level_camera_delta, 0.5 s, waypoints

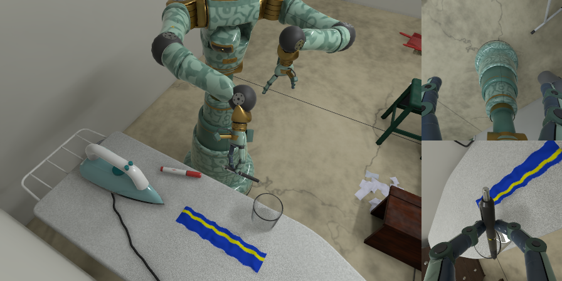R 63 578 376, -9 76 -64, -44 55 71, 6, tips 0 -10 96, 0 7 97. L 219 574 672, 0 100 0, -97 0 -26, 83, tips 0 50 96, 0 -49 97. Camera 1653, 0 78 63, 100 -1 0

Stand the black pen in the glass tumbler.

R546484466482450539494t500506498i500491496 L500500500500500500500
